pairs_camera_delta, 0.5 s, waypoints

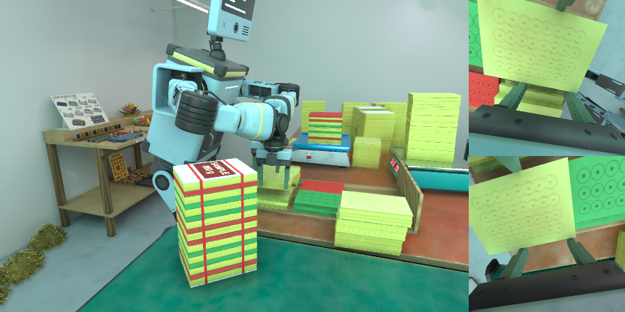R 133 95 1004, 1 97 25, 94 7 -33, 76. L 124 59 1137, 2 95 30, -94 -8 32, 75. Base. Camera 464, -2 -96 -27

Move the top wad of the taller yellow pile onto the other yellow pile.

R: position x=+0 y=+18 z=+6 rotation rx=+0.1 ry=-0.6 rz=-0.1 grip=-1 | L: position x=-1 y=+18 z=+3 rotation rx=-0.6 ry=+0.0 rz=+0.2 grip=-1 | base forward=+0 left=+0 turn_left=+0.0
